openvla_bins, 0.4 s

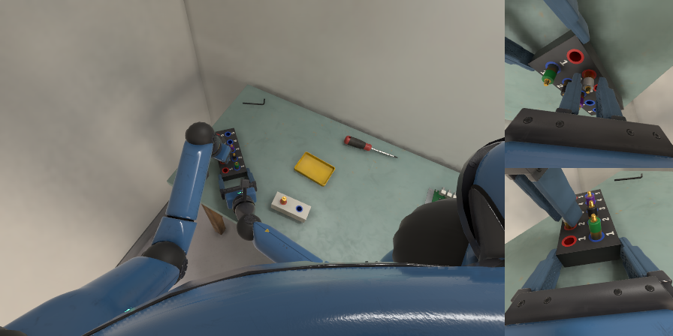R -62 29 876, -24 -63 74, 97 -23 13, 90. L -106 -36 868, 13 21 97, -91 -37 20, 26. Camera 803, 0 -48 -87

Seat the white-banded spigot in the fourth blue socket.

128 128 128 128 128 128 217 128 129 131 127 128 128 35
